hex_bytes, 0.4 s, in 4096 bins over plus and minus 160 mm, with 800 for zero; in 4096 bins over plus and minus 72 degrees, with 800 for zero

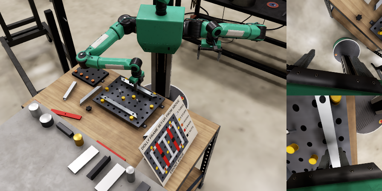R -75 1341 1311, 1 100 0, 60 -1 80, 25. L 372 1080 1300, 0 100 0, -99 0 16, 110. Base. Camera 1411, -2 74 68, 100 3 0

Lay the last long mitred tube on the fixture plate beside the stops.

804824899800800800FFF800800800800800800000800800800
